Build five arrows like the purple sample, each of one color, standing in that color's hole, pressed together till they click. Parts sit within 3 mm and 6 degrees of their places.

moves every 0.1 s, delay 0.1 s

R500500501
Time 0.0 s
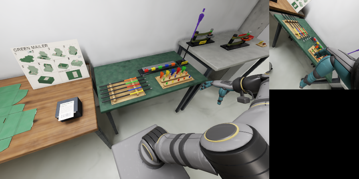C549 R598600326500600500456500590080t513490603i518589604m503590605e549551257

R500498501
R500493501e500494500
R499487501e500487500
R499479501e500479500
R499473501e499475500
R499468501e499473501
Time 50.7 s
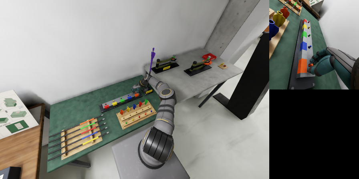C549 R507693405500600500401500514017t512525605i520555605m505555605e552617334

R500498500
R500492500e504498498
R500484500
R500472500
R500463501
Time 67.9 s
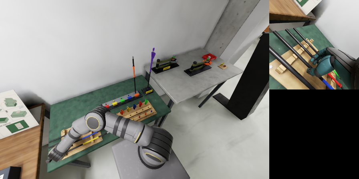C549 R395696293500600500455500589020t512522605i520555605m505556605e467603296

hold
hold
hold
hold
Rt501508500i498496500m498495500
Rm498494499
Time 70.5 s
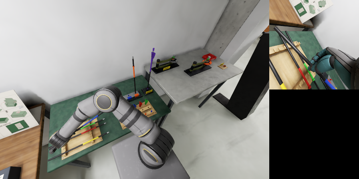C549 R407668304510599510434499575005t512530606i518548604m503548603e480578305

R532463551513483487500
R531466554514483487500
R530469557514482488500
R530473558515482489500
R529477559515483490500
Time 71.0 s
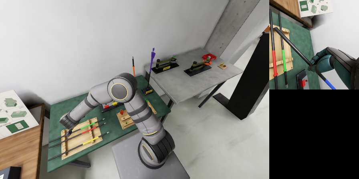C549 R420653326522592532417499556005t512530606i518548604m503548603e495565307

R529480559516483491500
R529483559516483492500
R531487558517483492500
R531491556517482493500e523493502
R533494553518482494500e524497506
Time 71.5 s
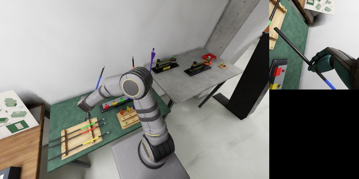C549 R432646351521579558406500534005t512530606i518548604m503548603e507558306

R535498551518482495500
R537499547518483496500
R539501543518483497500
R541502538518482498500
R544502533518482498500e544511521
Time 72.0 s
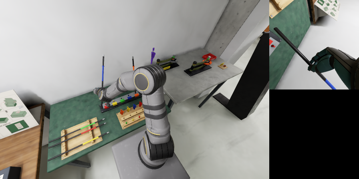C549 R446644372509560579401500510005t512530606i518548604m503548603e517557310

R546502528518482499500
R547501525518482500500
R548501524518481502500
R549501523518481503500
R550503523518481503500
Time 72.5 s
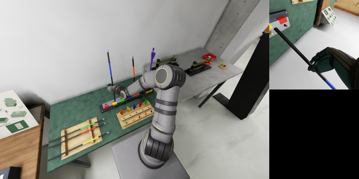C549 R464644384487539591401501485005t512530606i518548604m503548603e536563318

R550506523518482504500
R550512524518482504500
R549518523518482505500e538544511
R543524519519485506500e530548513
R534527514518490507500
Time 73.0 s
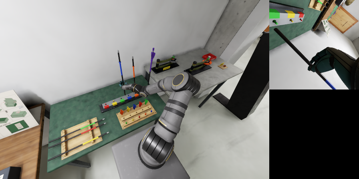C549 R483647394462514591408501461005t512530606i518548604m503548603e557576322

R521521508514495505500
R510512504508498503500
R503504501503499501500
hold
hold
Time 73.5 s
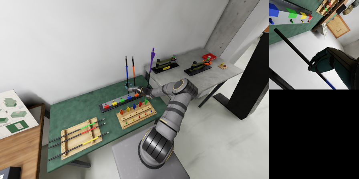C549 R490653397455498589411502455005t512530606i518548604m503548603e562590325

hold
R499505500497500499500
R499509500496500499500
R499509500496500499500
hold
hold
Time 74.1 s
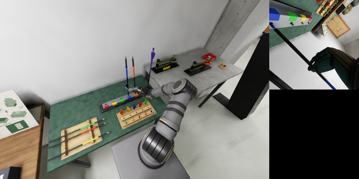C549 R490656396455501589411501455005t512530606i518548604m503548603e562590326

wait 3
R500500500
R500502500
R500503500
R500505500
R500505500
R500504500
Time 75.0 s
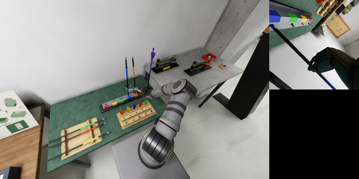C549 R490657396455502589411501455005t512530606i518548604m503548603e562591326

hold
R500501500
hold
hold
R500504500
R500508500
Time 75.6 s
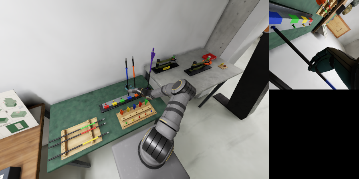C549 R490658396455502589411501455005t512530606i518548604m503548603e562592327

R500511500
R500510500501500500500
R501508498502500501500
R502505496504500501500
R502503496
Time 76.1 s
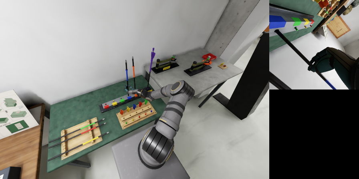C549 R490662396455500589411501455005t512530606i518548604m503548603e562595328

hold
hold
hold
Rt499507498i500495498m500495498
R501500497t500502499i500498499m500498499
R507498484498502500500t500499500i500501500m500501500
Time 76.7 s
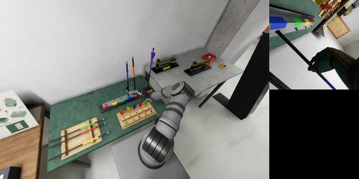C549 R490662395455498589411502455005t512530606i518548604m503548603e562596328

R512493471496505499500i500502500m500502500
R502486466492510497500t500499500i500503500m500503500e515472478
R485480469488514496500t500493499i500507501m500507501
R466478473485516495500i501507501m501508502
R455479474483517495500t501495499i501504501m502505502
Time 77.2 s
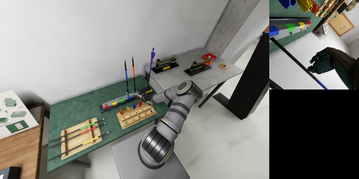C549 R491659386464506593407501464011t512527606i518551604m503551603e566589322

R449484474482517496500t501498499i501501500m502501501
R448490474482517497500i501500500
R448495475481517498500t500501500
R449498476482518498500e445480513
R450498476482518499500e445485511
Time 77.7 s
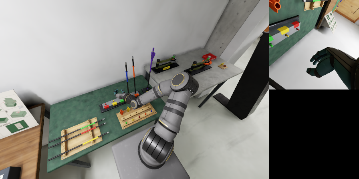C549 R473653375487530595401500487020t513522604i520555605m505555605e554576323

R450499476482518500500e446490509
R451498475481518501500e448494507
R451498474481518502500e450498505
R453498471481518503500e453502504
R454499469482518504500e455507504
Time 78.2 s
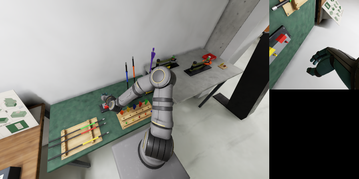C549 R453653365510553584401500511019t513523605i520555605m505555605e532572327

R455500467482518505500e457512504
R456501466483517506500e458516504
R457504465483517506500e459519503
R458506465483517507500e458522502
R458510464483517508500e458524500
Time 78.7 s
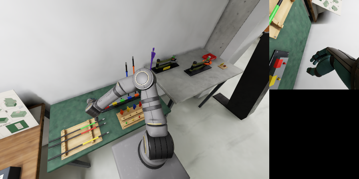C549 R436654353523571567406499534019t513523605i520555605m505555605e514577328

R459512464484517509500e458526497
R459515464485517509500e458528494
R459518464485517510500
R459521465486517511500
R459524465486517512500
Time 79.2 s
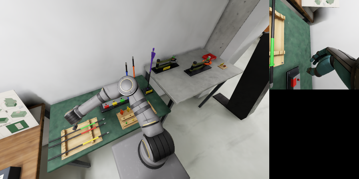C549 R418660335528588539418500558019t513523605i520555605m505555605e497588327

R459527466487517512500
R459530467487517513500
R458533469488517514500e466536476
R457535470489517514500e468540472
R458538473490517515500
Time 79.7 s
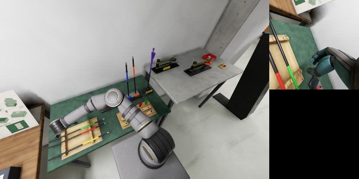C549 R400671320519597516435500576019t513523605i520555605m505555605e481601319

R462542477491517515500
R474549485493514513500
R487553493495510510500
R496546498
R500533501
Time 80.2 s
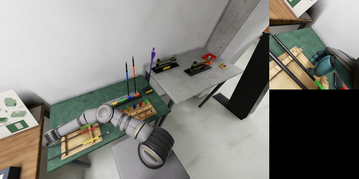C549 R386689311503600501454500589019t513523605i520555605m505555605e471616307

R501517501
R501507501500500501500
hold
hold
hold
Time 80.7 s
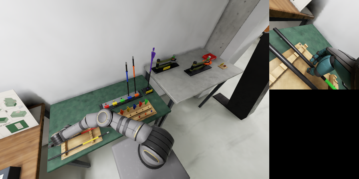C549 R386698311500600500455500589019t513523605i520555605m505555605e471621305

Rt500508500i499495500m498494499
hold
Rt501509499i499495499m499494498
Rt502511498i499493498m500494498
Rt502513497i499494498m500494498
Rt501513496i499494499m500494498
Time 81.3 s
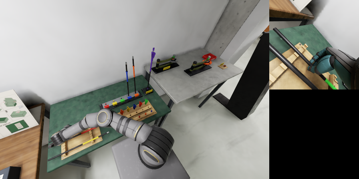C549 R386698311500600500455500589008t513529605i519550605m503549604e471621305

Rt500514496m501494498
Ri499494498
Rt500515495i499493497
Rm500494497
Rt500517494
hold
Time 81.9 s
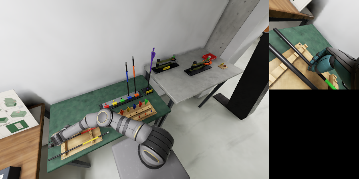C549 R386698311500600500455500589005t513530605i518548605m504548604e471621305

hold
R500476501501500499500
R502454501502500497500
R509437505504499492500
R519437510506497488500e508464515
R527442518508492485500e514464520
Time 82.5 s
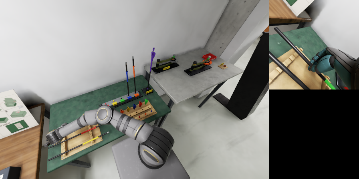C549 R386687311503600502455499589005t512531605i518548605m504548604e471614307

R532447524509487484500e518466524
R533452529509484484500
R533455532510483484500
R532459534511483485500
R531463536512483486500
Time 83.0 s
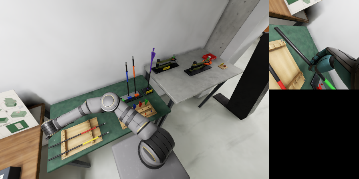C549 R397667320520597515443499582005t512531605i518548605m504548604e479600316

R531467538512483486500
R530470539513482487500e530475516
R530474540514482488500
R530477540514482489500
R530481540515483489500
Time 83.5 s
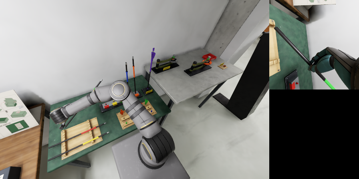C549 R411652337532586540422499563005t512531605i518548605m504548604e491588323

R530484540515483490500
R531488540516483490500e534481507
R532491539516483491500e536483506
R533494537516483492500e536485505
R533497536517483494500e536486503
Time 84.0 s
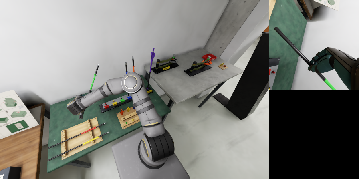C549 R423645355530570565409500542005t512531605i518548605m504548604e505580327

R534499534517483494500e536487502
R536501531517483495500
R538502528517483496500
R540502525518482497500
R541503523518482498500e542498501
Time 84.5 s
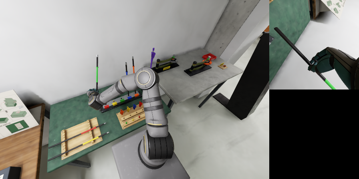C549 R436644369516549586402500518005t512531605i518548605m504548604e520574328

R542503520518482498500e545504502
R542502519518482499500
R543502519518482500500
R542504519518482501500
R543506520518482502500
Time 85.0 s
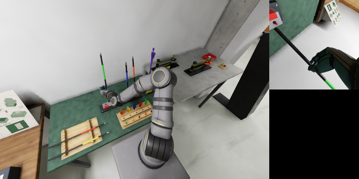C549 R452644378493526596400501493005t512531605i518548605m504548604e537575328

R543512520518482503500e548531500
R542516520517482504500
R537522518513480504500
R531524514509479502500
R520520508505484500500
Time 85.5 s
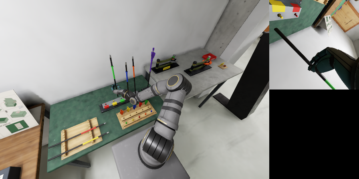C549 R468648386469502595405500469005t512531605i518548605m504548604e555586328

hold
hold
R499500500500499500500
hold
hold
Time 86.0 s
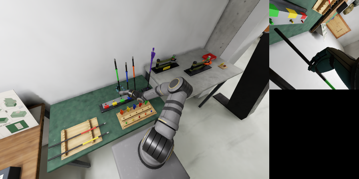C549 R473653388456498590410502456005t512531605i518548605m504548604e558590328

hold
R501504499499500500500
R502508499498500499500
R502508499
hold
hold
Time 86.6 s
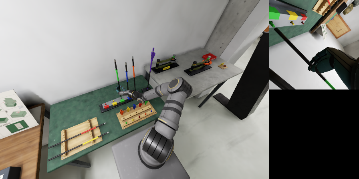C549 R473655388455500589411502455005t512531605i518548605m504548604e558591329

R500500500
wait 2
R500500500
R499501500
R499503500
R499504500
R500505500
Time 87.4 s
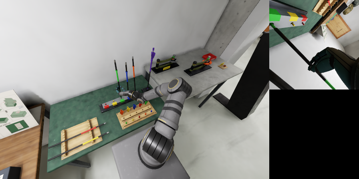C549 R473656388455500589411502455005t512531605i518548605m504548604e558591329

R500505500
R500505500
hold
hold
hold
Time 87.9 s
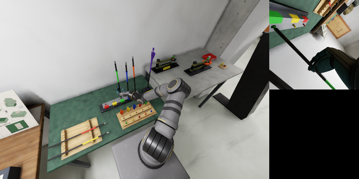C549 R473658388455500589411502455005t512531605i518548605m504548604e557593330

hold
R500504500
R500508500
R500511500
R501510500500500501500
R502508498501500501500
R502505495503500502500
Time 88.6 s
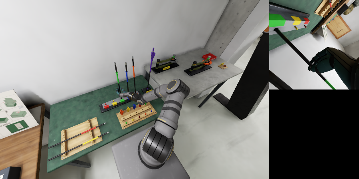C549 R473661388455500589411502455005t512531605i518548605m504548604e557595330

R502503495
hold
hold
hold
R500501501500500500500
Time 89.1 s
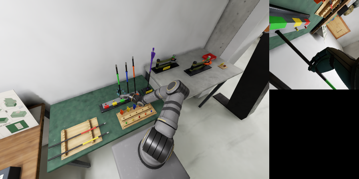C549 R474662386455496589411501455005t512531605i518548605m504548604e558597331

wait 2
Rt500504499i500496499m500497499
R501500498t501500500i500499500m500499500e504500498
R508497484497500499500t500499500i500501500m500501500e510490492
R513493470494501497500t500499500i500502500m500502500e516479485
R502485465490503495500t500499500i500503500m500503500
R485479469486507494500t500493499i500507500m500507500
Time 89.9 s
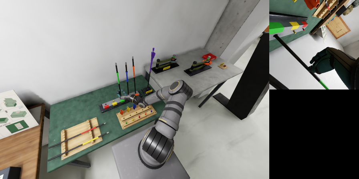C549 R476661381456500590410501456008t512529606i518550605m503550604e560595329

R468477475484511494500i501506500m501506500
R461480478483514494500t501495499i502503500m502503501
R459486479482515495500t501498500
R459491480482516496500t501500500m501500501
R460495481482517497500
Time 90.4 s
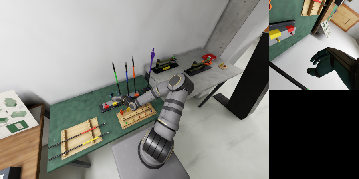C549 R464654371472524593404500471020t512522605i519555605m505555605e555582326

R460497481483517497500
R460498481482517498500e451486503
R461498481482517498500e453490501
R462498479482517500500e456494500
R464498476482517500500e458496499
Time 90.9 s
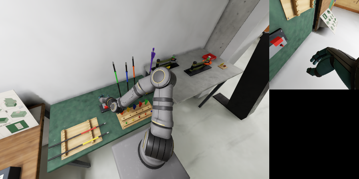C549 R449653363495547588400499495020t513523605i520555605m505555605e535574328

R466498472482517501500e461499499
R468498468482517502500e464502499
R470499463482517503500e466505499
R472500460482517504500e467508499
R475501456482517504500e467511499
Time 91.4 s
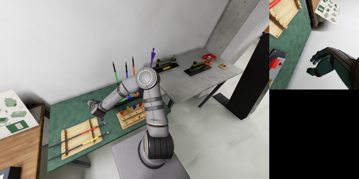C549 R435653350513567573402499519020t513523605i520555605m505555605e519574328

R476503454483517505500e468513500
R478505452483517505500e467515499
R478508451484517506500e466517498
R479510450484517507500e466518496
R479512450484516508500e466520494
